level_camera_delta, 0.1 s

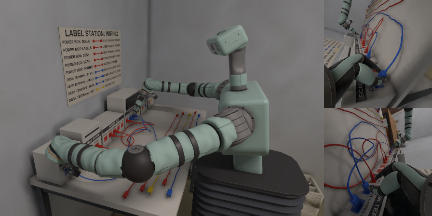R -153 486 1245, -42 90 9, -21 0 -98, 12, tips 16 23 104, 14 57 106, 6 37 56. L -324 523 688, -37 92 14, -33 2 -95, 6, tips 13 -26 105, 13 -51 106, 5 -37 56. Base. Camera 574, 1 34 94, 100 -4 0

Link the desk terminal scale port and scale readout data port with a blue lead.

R521477493499500500502t498498501i499500500m499500505 L500500500500500500494t500493498i501508498m500500500 B500500500
